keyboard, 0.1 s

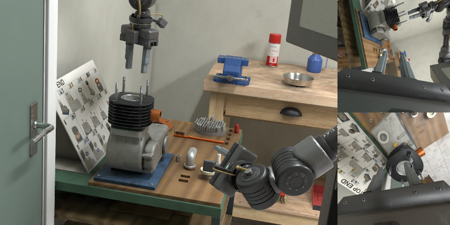R -67 398 1659, -3 100 0, 81 2 -59, 50. L 153 512 1263, -35 9 93, 47 -84 26, 30. Base. Camera 1542, 2 31 95, 100 -8 0

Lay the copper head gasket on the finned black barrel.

R> d2 f10 w21 e6
